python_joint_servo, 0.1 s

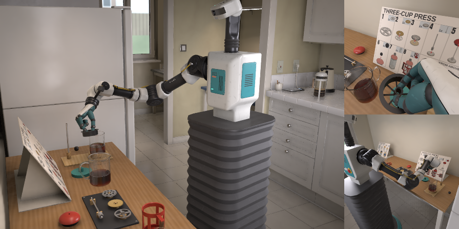R joints 17 54 90 85 -67 10, 502 -404 196, 0 59 -81, 100 0 0, 5, tips 15 33 125, 15 61 126, 7 45 65, -10 42 58, -22 41 52. Torso joints 442. Base. Camera 1170 1038 686, -61 -75 -26, -78 63 1
arm.servo_j([0.289, 0.948, 1.570, 1.481, -1.168, 0.182])
arm.gripper.move(0.005)
arm.move_thumb(0.015, 0.033, 0.125)
arm.move_index(0.015, 0.061, 0.126)
arm.move_middle(0.007, 0.045, 0.065)
arm.move_ring(-0.010, 0.042, 0.058)
arm.move_little(-0.022, 0.041, 0.052)
torso.move(0.442)
base.move(0.000, 0.000, 0.000)

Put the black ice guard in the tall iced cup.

arm.servo_j([0.289, 0.948, 1.568, 1.482, -1.169, 0.180])
arm.gripper.move(0.000)
arm.move_thumb(0.015, 0.040, 0.123)
arm.move_index(0.016, 0.054, 0.124)
arm.move_middle(0.007, 0.044, 0.066)
arm.move_ring(-0.010, 0.043, 0.058)
arm.move_little(-0.021, 0.041, 0.052)
base.move(0.014, 0.024, -0.089)
